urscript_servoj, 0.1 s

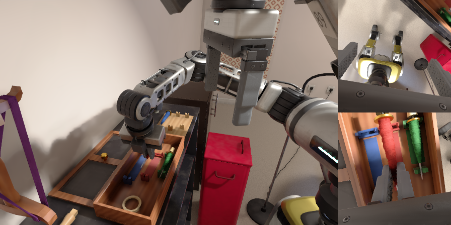R joints 111 35 -109 90 102 -102 164, 458 -231 76, -13 -31 -94, -92 40 0, 9. L joints 153 2 -113 67 -26 102 -121, 341 -21 346, 0 0 -100, 0 -100 0, 110. Torso joints 480. Base. Camera 464 246 469, -12 -88 -47, -99 14 0
servoj([1.9378, 0.6158, -1.9056, 1.5718, 1.7765, -1.7856, 2.8685]) # right
rq_move(234) # right
servoj([2.6779, 0.0304, -1.9680, 1.1763, -0.4471, 1.7763, -2.1093]) # left
rq_move(0) # left
set_torso([0.480])
set_base([0.000, 0.000, 0.0000])

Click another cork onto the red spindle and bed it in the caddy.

servoj([1.9400, 0.6027, -1.9322, 1.5632, 1.7858, -1.7721, 2.8636]) # right
rq_move(255) # right
servoj([2.6782, 0.0301, -1.9675, 1.1747, -0.4465, 1.7775, -2.1097]) # left
